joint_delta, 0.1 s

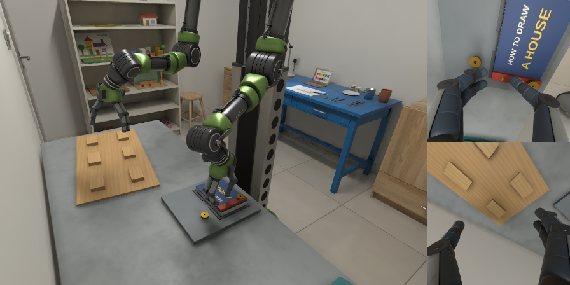R joints -13 8 90 -39 -78 -100, 579 -174 223, 19 5 -98, -47 88 -5, 122, tips 0 -70 146, 12 69 147, -12 69 147. L joints 7 15 58 -9 -111 -14, 459 282 81, 1 0 -100, -99 11 -1, 38, tips 0 28 146, 12 -27 146, -12 -27 147. Torso joints 834. Base. Camera 957 701 611, -65 -60 -46, -69 73 2

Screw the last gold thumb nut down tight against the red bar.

R500500500500500500499t500501500i500499500m500500500 L539524466690513786501i500500500m500500500 B500500500
